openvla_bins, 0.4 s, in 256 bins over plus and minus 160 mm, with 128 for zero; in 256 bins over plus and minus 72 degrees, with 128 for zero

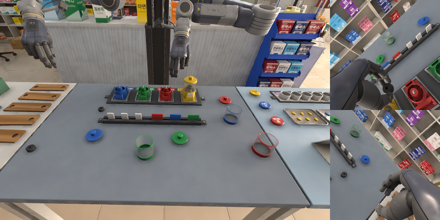R -429 -182 586, -1 77 64, 33 61 -72, 27, tips 15 26 125, 24 68 126, 6 67 125, -10 40 66, -21 39 60. L 42 -161 660, -2 77 64, 13 -63 76, 17, tips 15 -31 124, 24 -63 125, 7 -63 125, -10 -42 56, -21 -41 51. Base. Camera 445, 2 -77 -64

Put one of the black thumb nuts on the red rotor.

127 128 128 128 128 128 71 128 128 128 128 128 128 128 128 128 128 128 128 128 128 128 101 149 162 128 115 117 5 128 128 128 128 128 128 128 128 128 128 128 128 128 128 128 128 128 128
